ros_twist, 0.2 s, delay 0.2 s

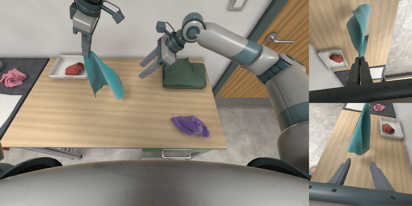R 539 54 1089, 0 69 -73, 100 -1 0, 59. L 540 269 1181, 0 46 -89, -100 0 1, 4. Base. Head 0 60. Camera 123 0 1510, 50 0 -87, 0 -100 0

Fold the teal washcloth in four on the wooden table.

right_twist: {linear: {x: 0.000, y: -0.015, z: 0.002}, angular: {x: 0.00, y: 0.00, z: 0.00}}
right_gripper: {position: 0.059}
left_twist: {linear: {x: 0.000, y: 0.000, z: 0.000}, angular: {x: 0.00, y: 0.00, z: 0.00}}
left_gripper: {position: 0.006}
cmd_vel: {linear: {x: 0.000, y: 0.000}, angular: {z: 0.00}}
head: {pan: 0.00, tilt: 0.00}
